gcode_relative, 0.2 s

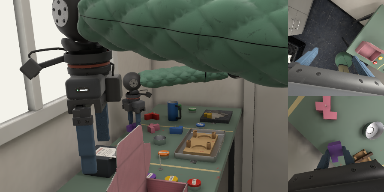R 801 -601 67, 0 0 -100, -73 68 0, 38. L 768 423 386, 0 0 -100, 0 -100 0, 110. Base. Camera 660 914 593, 6 -97 -25, -100 -5 -5

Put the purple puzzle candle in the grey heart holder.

T1 G91 G1 X-30.5 Y-9.3 Z28.7 A-0.1 B-0.1 C7.1 S28.4
T2 G91 G1 X-0.1 Y0.3 Z0.0
